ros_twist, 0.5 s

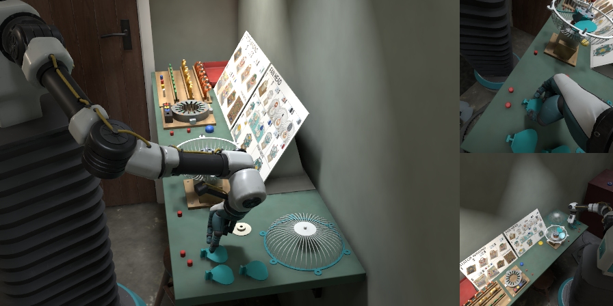R 229 -544 40, -38 -1 -92, 47 86 -21, 17, tips 15 25 124, 15 70 126, 6 43 74, -10 40 66, -22 39 59. Base. Camera -338 -1302 848, 55 67 -50, 77 -64 -1

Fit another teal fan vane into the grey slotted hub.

twist: {linear: {x: -0.004, y: 0.001, z: 0.001}, angular: {x: 0.00, y: 0.00, z: 0.00}}
gripper: {position: 0.017}
thumb: {thumb_x: 0.000, thumb_y: 0.000, thumb_z: 0.000}
index: {index_x: 0.000, index_y: 0.000, index_z: 0.000}
middle: {middle_x: 0.000, middle_y: 0.000, middle_z: 0.000}
ring: {ring_x: 0.000, ring_y: 0.000, ring_z: 0.000}
little: {little_x: 0.000, little_y: 0.000, little_z: 0.000}
cmd_vel: {linear: {x: 0.000, y: 0.000}, angular: {z: 0.000}}
